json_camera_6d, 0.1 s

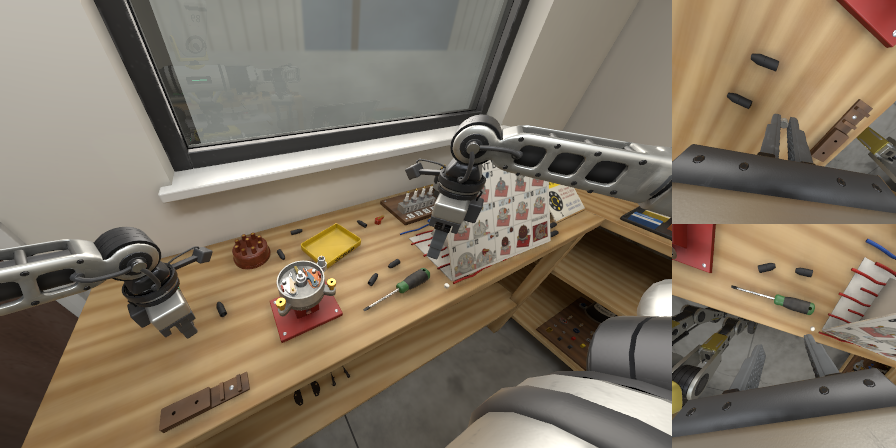R 210 39 465, 0 79 61, 52 -52 67, 55. L -294 205 447, 0 79 62, 71 44 -56, 11. Base. Head -27 38. Camera 505, 0 -79 -61
{"right": {"position": [0.210, 0.039, 0.465], "rotation": [-0.851, -0.320, 0.415, 0.524, -0.523, 0.672], "gripper": 0.055}, "left": {"position": [-0.294, 0.205, 0.447], "rotation": [0.706, -0.436, 0.558, 0.708, 0.435, -0.556], "gripper": 0.011}, "base": [0.000, 0.000, 0.000], "head": [-0.465, 0.662]}

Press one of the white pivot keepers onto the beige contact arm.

{"right": {"position": [0.210, 0.039, 0.465], "rotation": [-0.852, -0.321, 0.415, 0.524, -0.523, 0.672], "gripper": 0.055}, "left": {"position": [-0.257, 0.170, 0.432], "rotation": [0.648, -0.469, 0.600, 0.761, 0.400, -0.510], "gripper": 0.000}, "base": [0.000, 0.000, 0.000], "head": [-0.464, 0.662]}
